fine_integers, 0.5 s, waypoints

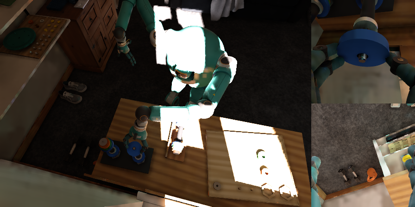R 225 -435 190, 0 -1 -100, 0 100 -1, 126, tips 0 -75 146, 12 74 147, -12 74 147. L 727 51 268, 51 3 -86, -17 98 -7, 63, tips 0 41 145, 12 -41 147, -12 -37 146. Base. Camera 835 304 1181, -37 -30 -88, -57 82 -4
22526,-43482,18993,-12,-31368,162,12610,0,-7492,14557,1151,7366,14673,-1151,7366,14673,72669,5057,26844,-2491,25921,-324,6302,0,4140,14534,1151,-4076,14661,-1152,-3668,14636,0,0,0

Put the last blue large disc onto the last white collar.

22493,-43484,18991,-10,-31369,161,12610,0,-7487,14560,1152,7360,14675,-1151,7360,14675,72480,5009,23013,-2485,25927,-326,4835,0,1459,13958,1151,-1801,14261,-1151,-1905,14288,8,7,-1
